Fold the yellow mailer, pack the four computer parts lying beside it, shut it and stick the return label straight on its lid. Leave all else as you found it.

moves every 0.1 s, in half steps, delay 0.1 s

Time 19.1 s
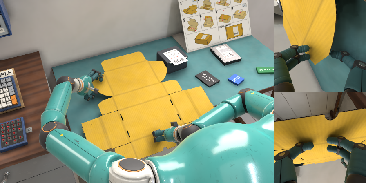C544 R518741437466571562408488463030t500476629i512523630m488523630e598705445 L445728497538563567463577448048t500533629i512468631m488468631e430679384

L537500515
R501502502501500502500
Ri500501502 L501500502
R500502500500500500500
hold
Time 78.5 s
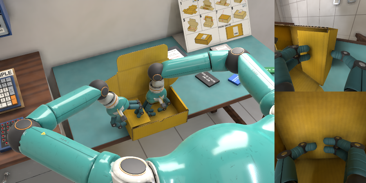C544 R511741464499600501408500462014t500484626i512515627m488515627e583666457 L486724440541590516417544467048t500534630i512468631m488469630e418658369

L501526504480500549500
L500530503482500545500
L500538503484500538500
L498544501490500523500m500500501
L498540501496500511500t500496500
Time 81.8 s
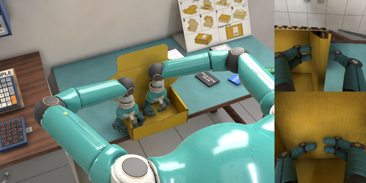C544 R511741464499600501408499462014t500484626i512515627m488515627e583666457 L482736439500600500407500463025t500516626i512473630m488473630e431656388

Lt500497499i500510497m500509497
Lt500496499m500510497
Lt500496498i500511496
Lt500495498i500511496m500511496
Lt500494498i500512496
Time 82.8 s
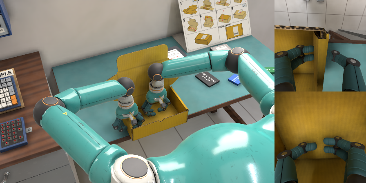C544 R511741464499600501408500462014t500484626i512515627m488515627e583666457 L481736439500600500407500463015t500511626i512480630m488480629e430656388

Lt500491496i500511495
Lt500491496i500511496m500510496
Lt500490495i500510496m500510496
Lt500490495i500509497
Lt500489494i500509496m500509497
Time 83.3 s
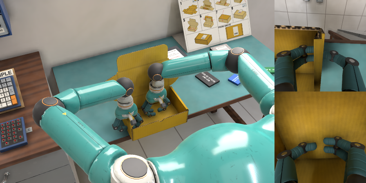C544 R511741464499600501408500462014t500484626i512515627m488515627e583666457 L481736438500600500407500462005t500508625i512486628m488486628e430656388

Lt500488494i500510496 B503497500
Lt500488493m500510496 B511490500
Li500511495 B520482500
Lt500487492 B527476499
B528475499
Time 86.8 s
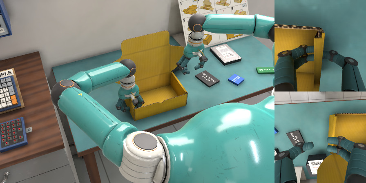C544 R553705494499600501407499462030t500476629i512523630m488523631e625646473 L482736466500600500407500464004t500507627i512486630m488486630e439657408

R556502523
R520500510
hold
hold
hold
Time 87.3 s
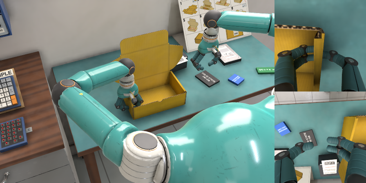C544 R566705499499600501408500462030t500476629i512523630m488523631e635645469 L481736467500600500407500464004t500507627i512486630m488486630e439657408

Rt500490506i500510506m500510506
Rt500464512i500536513m500536513
Rt500440504i500563505m500563505
Rt500438491i500565492m500565492
Rt500458486i500542487m500542487
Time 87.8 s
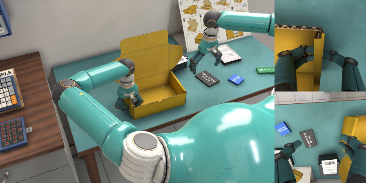C544 R566705499499600501407500462123t500430640i512570643m488570643e635645469 L481736467500600500407500464004t500507627i512486630m488486630e439657408

Ri500520489m500520489
Rt500491494i500508494m500508494
hold
L500500500
hold
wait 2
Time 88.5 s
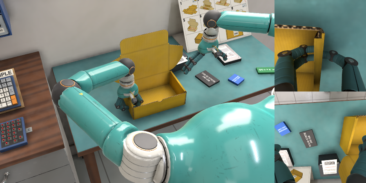C544 R566705499499600501407500462126t500398626i512602629m488600630e635645469 L481736467500600500407500464004t500507627i512486630m488486630e439657408

Lt500489491i500509495m500509495
L500502500t500495496i500504498m500504498
Lt500501500i500499500m500499500
Lt500502500i500498500m500498500
Lt500503500i500497500m500497500
Lt500504501i500496500m500496500
L500502500t500513502i500492500m500492500
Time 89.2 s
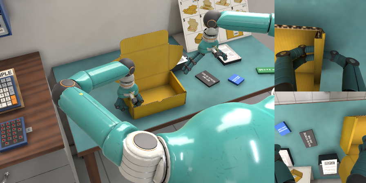C544 R566705499499600501407500462126t500398626i512602629m488600630e635645469 L481736467500600500407500463010t500510627i512483630m488483630e439657408

Lt500512502i500494500m500494500
Li500498500m500498500
Lt500504501
hold
hold
L500498500
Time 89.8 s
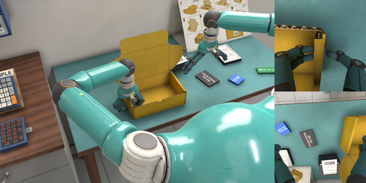C544 R566705499499600501407500462126t500398626i512602629m488600630e635645469 L481736467500600500407500463028t500523629i512478630m488478630e439657408

L500472500
L500436500
L499418498
L497418500
L488442494
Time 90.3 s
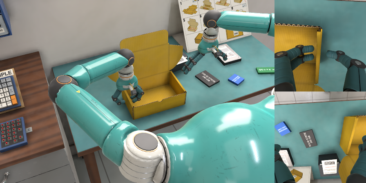C544 R566705499499600501407500462126t500398626i512602629m488600630e635645469 L481723466500600500407500463028t500523629i512478630m488478630e438652407

L474474490
L475502491e489494486
L489518496
R500500500 L500526500
L500528500
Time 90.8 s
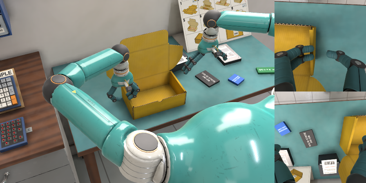C544 R566705499499600501407500462126t500398626i512602629m488600630e635645469 L477719465500600500407500464028t500523629i512478630m488478630e436648403

L499518498
L496514498
L485494494i500498502m500498502
L473466488i500497503m500498503
L469440489i500499502
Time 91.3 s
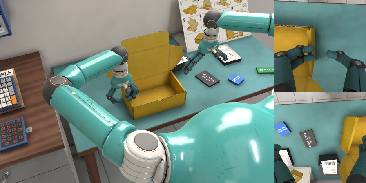C544 R566706499499600501407500462126t500398626i512602629m488600630e635645469 L475719464500600500407500463028t500523629i512478630m488478630e435649403

L467434487500500500500i500500501
L480456490i500501499m500501499
L493484498
hold
hold
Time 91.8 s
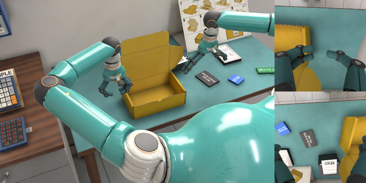C544 R566705499499600501407500462126t500398626i512602629m488600630e635645469 L470708462500600500407500463028t500523629i512478630m488478630e432644397

hold
Lt500504505i500495505m500496505
Lt500516513i500482514m500482514
L500500500t500534517i500463517m500463517
Lt500541512i500460511m500460511
Lt500532504i500468502m500467502
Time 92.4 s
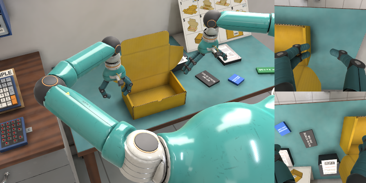C544 R566705499499600501407500462126t500398626i512602629m488600630e635645469 L470708462500600500407500463063t500540643i512459645m488459645e432644398

Lt500520498i500482498
hold
hold
R530512530500536500500t500503502i500497502m500497502 L484496459e479484463
R561524559500572500500t500505505i500494504m500494504 L468494419m500499500
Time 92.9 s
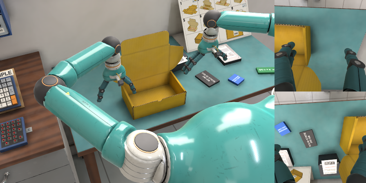C544 R566705499499600501407500462126t500398626i512602629m488600630e635645469 L470708462500600500407500463126t500575646i512427647m488427647e432644398

R573528568500584500500 L461496404
R573526568500584500500t500505504i500494503m500495503 L467502412
R572528570499584498500i500499501m500499501 L480504448
R574528572500586500500t500508505i500495503m500495503e506506498 L492502481
R572528570500584500500t500502501i500498501m500499500
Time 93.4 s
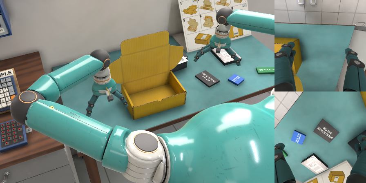C544 R584712516500600500406500535126t500404631i512594633m488594634e640649467 L462708442500600501407500463126t500575645i512427646m488426647e422641378

R573526568500582500500t500506504i500494504m500496503
R571532566499582498500t500498499i500500499m500501499
R566526565502578499500t500502502i500497502m500497502
R541516539502550499500t500497499i500502499m500501499
R513504513i500502499
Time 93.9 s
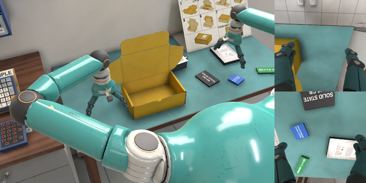C544 R604720534500600499458501591126t500408634i512591636m488591636e638653469 L462708442500600500407500463126t500575645i512427646m488426647e422640378

L500500500
Rm500501499
R500500500 B501500500
B508496500
B522490500
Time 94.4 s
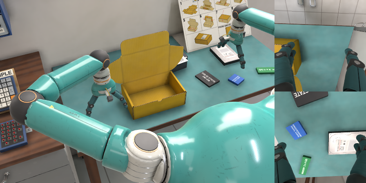C544 R606720536500600500465500594126t500406633i512593635m488592635e637654469 L462708442500600500407500463126t500575645i512427646m488426647e422640378

B535483500
B545479500
B547478500
B542480500
B531485500
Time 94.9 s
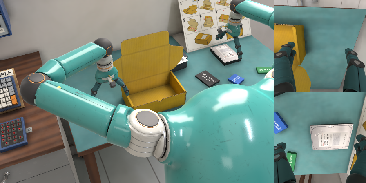C544 R607721557500600500465500594126t500406633i512593635m488592635e639654490 L463708463500600500407500464126t500575645i512427646m488426647e424640399

B516492500
hold
hold
hold
hold
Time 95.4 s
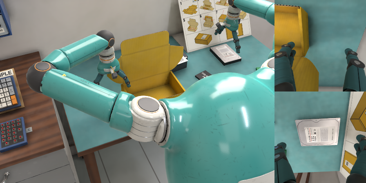C544 R607720566500600500465500594126t500406633i512593635m488592635e639654499 L463708472500600500407500463126t500575645i512427646m488426647e424640408

hold
hold
hold
R499538493
R500576490500502500500
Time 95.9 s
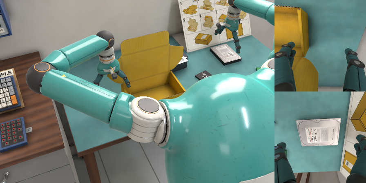C544 R607720566500600500465500594126t500406633i512593635m488592635e639654499 L463708472500600500407500463126t500575645i512427646m488426647e424640408

R501580492
R499556496
R499528498
R500510500
hold
